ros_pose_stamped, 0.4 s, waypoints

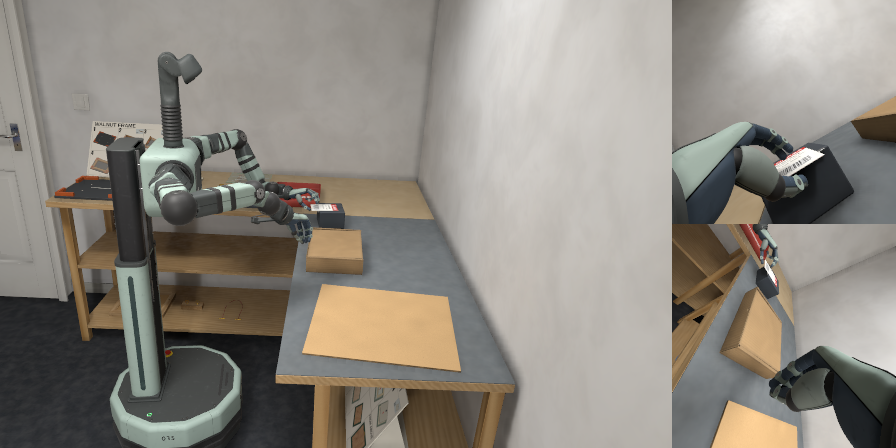R 483 -264 169, 34 -6 -94, 60 78 17, 0, tips 12 36 104, 19 42 105, 3 41 105, -11 42 102. L 567 288 84, 61 -49 -62, -72 0 -70, 32, tips 13 -17 105, 20 -61 106, 5 -62 105, -9 -34 56. Base. Camera 367 -1722 831, 14 91 -38, 99 -13 5
right_pose: {position: {x: 0.4828, y: -0.2641, z: 0.1686}, orientation: {x: 0.328, y: 0.928, z: 0.031, w: 0.173}}
right_gripper: {position: 0.0000}
right_thumb: {thumb_x: 0.0118, thumb_y: 0.0360, thumb_z: 0.1036}
right_index: {index_x: 0.0187, index_y: 0.0424, index_z: 0.1053}
right_middle: {middle_x: 0.0029, middle_y: 0.0413, middle_z: 0.1051}
right_ring: {ring_x: -0.0108, ring_y: 0.0418, ring_z: 0.1021}
left_pose: {position: {x: 0.5669, y: 0.2880, z: 0.0843}, orientation: {x: -0.566, y: 0.701, z: -0.424, w: 0.092}}
left_gripper: {position: 0.0316}
left_thumb: {thumb_x: 0.0127, thumb_y: -0.0174, thumb_z: 0.1047}
left_index: {index_x: 0.0197, index_y: -0.0614, index_z: 0.1056}
left_middle: {middle_x: 0.0051, middle_y: -0.0618, middle_z: 0.1052}
left_ring: {ring_x: -0.0086, ring_y: -0.0337, ring_z: 0.0558}
base: {forward: 0.0000, left: 0.0000, turn_left: 0.000}

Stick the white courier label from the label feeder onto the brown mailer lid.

right_pose: {position: {x: 0.4826, y: -0.2642, z: 0.1686}, orientation: {x: 0.328, y: 0.928, z: 0.031, w: 0.172}}
right_thumb: {thumb_x: 0.0127, thumb_y: 0.0384, thumb_z: 0.1029}
right_index: {index_x: 0.0183, index_y: 0.0409, index_z: 0.1045}
right_middle: {middle_x: 0.0029, middle_y: 0.0409, middle_z: 0.1049}
right_ring: {ring_x: -0.0108, ring_y: 0.0424, ring_z: 0.1020}
left_pose: {position: {x: 0.5669, y: 0.2882, z: 0.0839}, orientation: {x: -0.566, y: 0.701, z: -0.423, w: 0.092}}
left_gripper: {position: 0.0203}
left_thumb: {thumb_x: 0.0127, thumb_y: -0.0234, thumb_z: 0.1047}
left_index: {index_x: 0.0197, index_y: -0.0554, index_z: 0.1056}
left_middle: {middle_x: 0.0051, middle_y: -0.0568, middle_z: 0.1052}
left_ring: {ring_x: -0.0086, ring_y: -0.0337, ring_z: 0.0559}
